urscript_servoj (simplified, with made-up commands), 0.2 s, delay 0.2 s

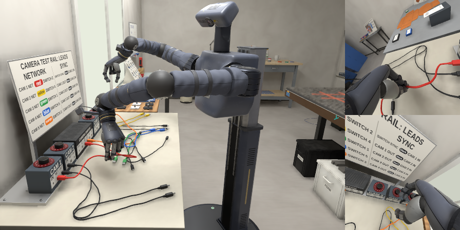R joints 127 72 -109 120 -109 89 -99, 495 -361 298, 4 6 -100, 82 -58 0, 34, tips 15 23 124, 24 71 125, 6 71 125, -10 40 66, -21 39 60. L joints 93 6 -114 68 -92 103 -15, 570 107 81, 7 1 -100, 23 -97 1, 0, tips 15 -44 125, 25 -47 125, 6 -48 125, -10 -40 63, -21 -39 57. Torso joints 675. Base. Camera 628 1017 544, -31 -90 -31, -95 32 1
right: servoj([2.2087, 1.2604, -1.9068, 2.0887, -1.9040, 1.5505, -1.7248])
right: rq_move(166)
right: set_thumb([0.015, 0.023, 0.124])
right: set_index([0.024, 0.071, 0.125])
right: set_middle([0.006, 0.071, 0.125])
right: set_ring([-0.010, 0.040, 0.066])
right: set_little([-0.021, 0.039, 0.060])
left: servoj([1.6184, 0.1001, -1.9948, 1.1844, -1.6022, 1.8006, -0.2648])
left: rq_move(255)
left: set_thumb([0.015, -0.044, 0.125])
left: set_index([0.025, -0.047, 0.125])
left: set_middle([0.006, -0.048, 0.125])
left: set_ring([-0.010, -0.040, 0.063])
left: set_little([-0.021, -0.039, 0.057])
set_torso([0.675])
set_base([0.000, 0.000, 0.0000])

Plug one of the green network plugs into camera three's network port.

right: set_index([0.024, 0.072, 0.125])
left: servoj([1.6849, 0.2581, -2.0406, 1.3600, -1.7092, 1.7164, -0.4426])
left: set_thumb([0.020, -0.083, 0.102])
left: set_index([0.016, -0.029, 0.115])
left: set_middle([0.003, -0.030, 0.113])
left: set_ring([-0.010, -0.040, 0.059])
left: set_little([-0.021, -0.039, 0.054])
set_base([0.000, 0.000, 0.0005])
